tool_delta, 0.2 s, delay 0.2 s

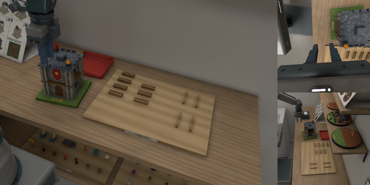R -249 442 693, -1 100 0, 20 0 98, 30. Camera 685, 6 63 78, 100 -9 0

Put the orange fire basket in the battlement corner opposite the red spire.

R519444497500500500500
